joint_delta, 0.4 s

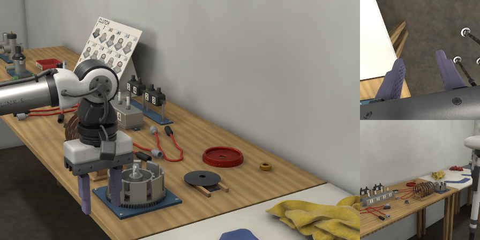R joints 93 101 -81 100 102 -96 -100, 616 -335 183, 1 0 -100, -95 -32 -1, 46. Torso joints 653. Base. Camera 541 -1227 648, 22 92 -33, 97 -23 1

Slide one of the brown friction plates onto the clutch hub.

R498507531646493519508490 B500500500
